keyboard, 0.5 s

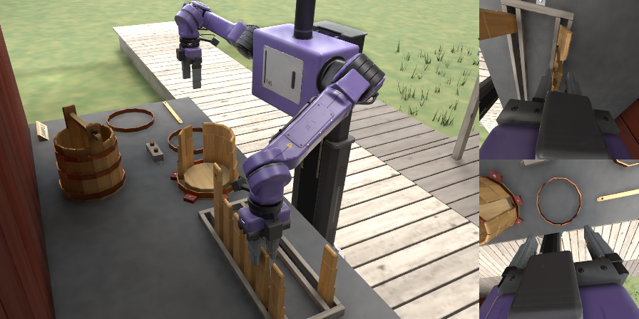R -162 542 1416, 0 100 0, -43 0 90, 94. L 58 638 655, 1 100 0, -90 1 -43, 30. Base. Camera 1595, 1 52 85, 100 -1 0

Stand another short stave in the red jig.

L> r6 x30
